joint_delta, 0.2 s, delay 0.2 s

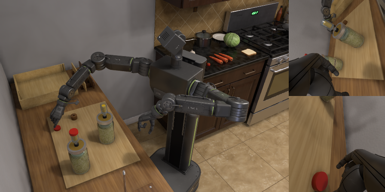R joints 101 63 -118 77 92 -31 -25, 626 -441 965, 21 -32 -92, 84 54 0, 39, tips 12 4 105, 13 75 105, 5 37 62, -8 34 55, -18 33 50. L joints 126 54 -109 121 100 -50 -9, 471 119 1143, 31 11 -95, -33 94 0, 24, tips 13 -14 104, 13 -65 106, 6 -36 62, -8 -34 55, -18 -33 50. Torso joints 737. Camera 1142 681 2004, -61 -52 -60, -65 76 1

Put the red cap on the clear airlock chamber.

R473490502481508523489500t500499500i500499499m500500500r500500500l500500500 L500500500499500500500499t500500500i500500500m500500500r500500499l500500500
